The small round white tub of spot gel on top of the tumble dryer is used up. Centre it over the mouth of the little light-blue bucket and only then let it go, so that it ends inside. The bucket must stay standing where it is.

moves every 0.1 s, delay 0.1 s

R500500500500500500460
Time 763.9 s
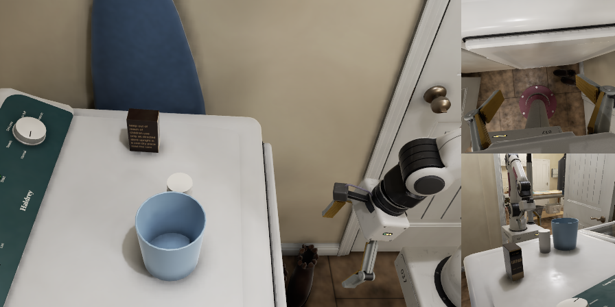C547 R555692364467594503489493599144

R495497503500499501460
R486491507499498502460
R475484513499497504500
R466477518498495505460
R460471523497493507465
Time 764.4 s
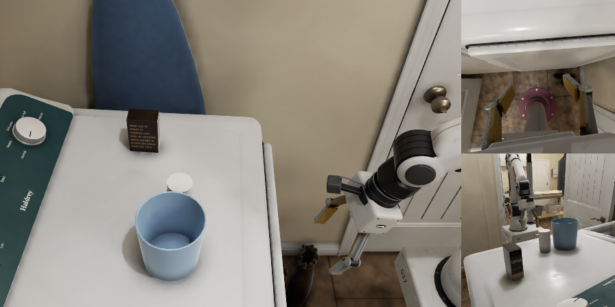C547 R550689367465594501486494599104

R456467527497491509500
R454464529496490511500
R453463529496489512500
R452463529496489512500
R451463528496488512500
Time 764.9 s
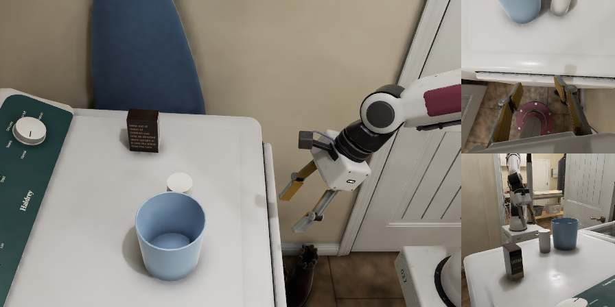C547 R531675378453588490474497596068

R450465528496488512500
R450466527496489512500
R448468525496489512500
R446470523496490512500
R447477518497491510500
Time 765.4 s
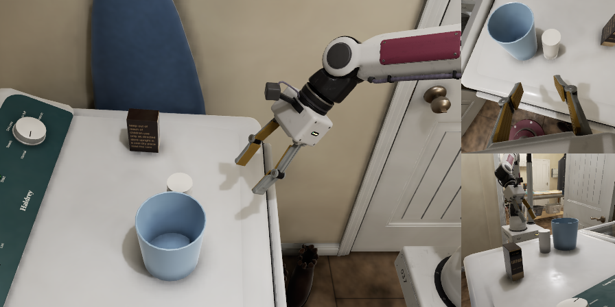C547 R510660390442578476458497591068

R451485511497493509500
R460494504498495506500
R470501498498497505500
R481503497
R491503497
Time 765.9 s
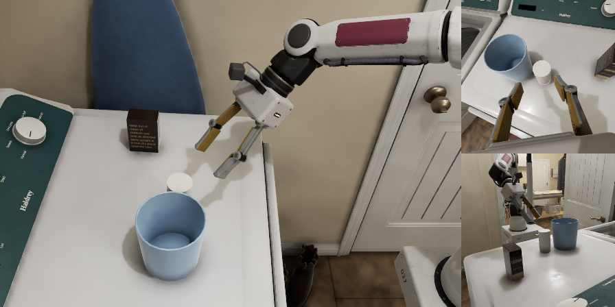C547 R492655393438571468450496587068

hold
hold
hold
R493508499
R485517498
R474529495
